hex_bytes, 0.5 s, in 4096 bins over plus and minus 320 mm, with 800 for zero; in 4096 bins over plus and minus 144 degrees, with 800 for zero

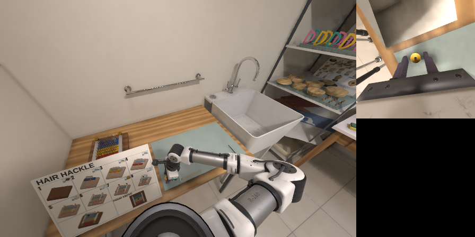R -62 683 279, -25 97 -7, -26 0 96, 40. Base. Camera 1473, 0 66 75, 100 0 0

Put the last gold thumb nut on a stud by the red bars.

7FB7FF8147FA7FE7FEFF3800800800
